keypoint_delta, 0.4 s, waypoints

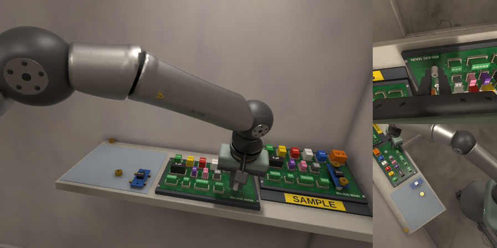R 154 352 476, 6 94 34, -98 -1 20, 12. Base. Camera 401, 2 37 93, 100 -6 0

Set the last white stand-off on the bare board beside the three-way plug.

R500515500515500497485500503
